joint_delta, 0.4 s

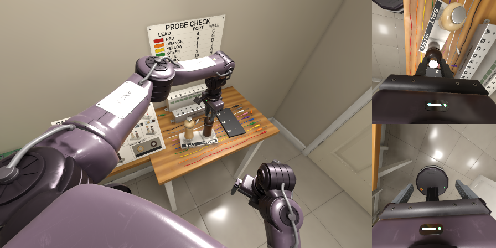R joints -3 2 -30 117 0 -114 29, 371 -57 164, 0 0 -100, 0 -100 0, 110. L joints 87 18 -107 38 -76 12 85, 641 243 181, 0 0 -100, 46 89 0, 32. Torso joints 868. Base. Head 33 49. Camera 121 44 755, 54 36 -76, 55 -84 0

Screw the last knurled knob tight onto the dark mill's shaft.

R500500500501500500500500 L495503518498493485968500 B500500500
